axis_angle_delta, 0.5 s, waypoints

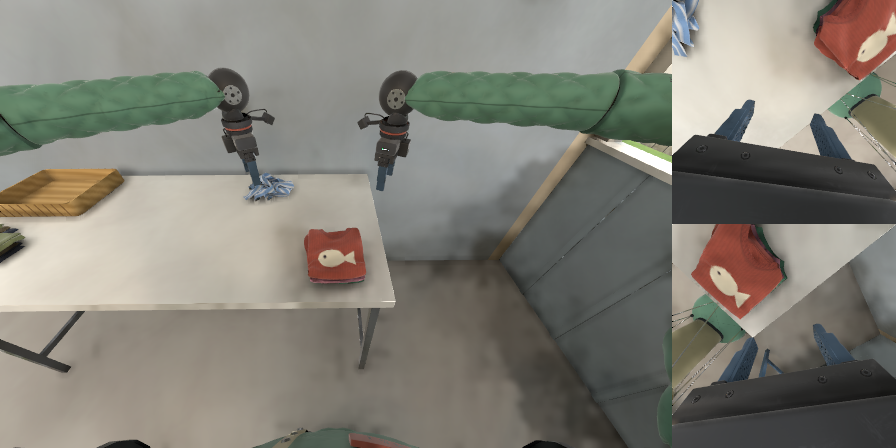R 697 -140 1102, 0 0 -100, 91 -42 0, 78. L 719 239 1104, 0 0 -100, -87 -50 0, 79. Base. Head 0 42. Camera 147 -4 1432, 74 0 -68, 0 -100 0

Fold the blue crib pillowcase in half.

right position: 0.1 0.2 0.0
left position: 0.1 0.2 -0.1
base: 1.4 6.5 0.0
head: 0.0 0.1
